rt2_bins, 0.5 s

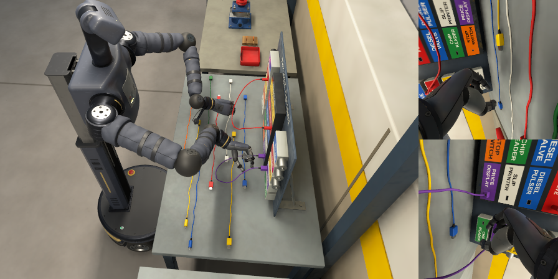R 605 -197 107, 33 -75 -57, 91 41 0, 16, tips 15 25 124, 16 69 126, 7 44 74, -10 41 65, -21 39 59. L 550 199 64, 43 70 -57, -85 53 1, 16, tips 15 -25 124, 15 -69 125, 7 -43 74, -10 -40 66, -21 -39 60. Base. Camera 435 -960 1260, 0 62 -78, 100 -1 0

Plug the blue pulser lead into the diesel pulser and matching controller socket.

0 127 122 103 129 129 59 212 128 128 128 128 128 128 128 128 128 128 128 128 128 128 128 181 197 126 125 126 199 211 128 128 128 128 128 128 128 128 128 128 128 128 128 128 128 128 128 128
